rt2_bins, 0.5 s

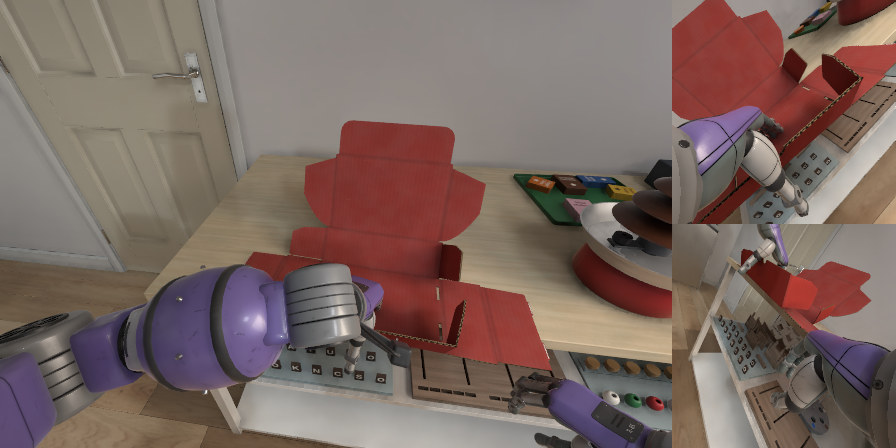R 421 -257 691, 25 22 -94, 72 61 34, 32, tips 15 24 124, 21 70 125, 4 70 125, -12 70 122. L 484 6 775, 3 -1 -100, -96 27 -4, 96, tips 15 12 123, 21 -106 124, 4 -105 125, -13 -107 121. Base. Camera 204 12 1197, 80 11 -59, 13 -99 0

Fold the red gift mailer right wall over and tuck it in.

0 140 127 149 127 128 126 171 128 128 128 128 128 128 128 128 128 128 128 128 131 133 128 128 128 105 1 128 128 128 128 128 128 128 127 128 128 128 128 128 128 128
